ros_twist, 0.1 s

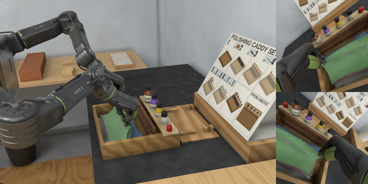R 512 -229 96, 2 8 -100, 100 2 2, 0, tips 15 38 126, 17 51 126, 7 45 63, -10 43 56, -22 42 51. L 505 -21 97, 2 -6 -100, -100 -3 -2, 0, tips 15 -39 125, 16 -53 126, 6 -45 63, -10 -43 56, -22 -42 51. Base. Camera 371 -1125 591, 19 90 -39, 97 -22 -5

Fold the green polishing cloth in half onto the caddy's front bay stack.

right_twist: {linear: {x: 0.053, y: 0.003, z: -0.045}, angular: {x: -0.02, y: -0.12, z: -0.07}}
right_gripper: {position: 0.000}
right_thumb: {thumb_x: 0.000, thumb_y: 0.000, thumb_z: 0.000}
right_index: {index_x: 0.000, index_y: 0.000, index_z: 0.000}
right_middle: {middle_x: 0.000, middle_y: 0.000, middle_z: 0.000}
right_ring: {ring_x: 0.000, ring_y: 0.000, ring_z: 0.000}
right_little: {little_x: 0.000, little_y: 0.000, little_z: 0.000}
left_twist: {linear: {x: 0.042, y: 0.002, z: -0.044}, angular: {x: 0.00, y: 0.00, z: 0.00}}
left_gripper: {position: 0.000}
left_thumb: {thumb_x: 0.000, thumb_y: 0.000, thumb_z: 0.000}
left_index: {index_x: 0.000, index_y: 0.000, index_z: 0.000}
left_middle: {middle_x: 0.000, middle_y: 0.000, middle_z: 0.000}
left_ring: {ring_x: 0.000, ring_y: 0.000, ring_z: 0.000}
left_little: {little_x: 0.000, little_y: 0.000, little_z: 0.000}
cmd_vel: {linear: {x: 0.000, y: 0.000}, angular: {z: 0.00}}
